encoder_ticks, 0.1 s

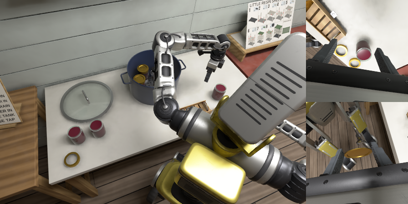R joints 65 38 -85 115 -70 73 -75, 239 -28 98, -58 41 -71, 58 81 0, 64. L joints 112 38 -113 90 -73 82 141, 488 193 208, 0 1 -100, 100 6 0, 88. Torso joints 353. Base. Camera -290 72 931, 49 31 -81, 55 -83 2
2783,2477,1075,3356,1254,2882,1194,64,3323,2476,767,3074,1218,2984,3655,88,353,0,0,2048

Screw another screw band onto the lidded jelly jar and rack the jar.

2783,2477,1076,3356,1255,2882,1194,60,3298,2384,784,3016,1231,2973,3718,88,353,0,0,2048
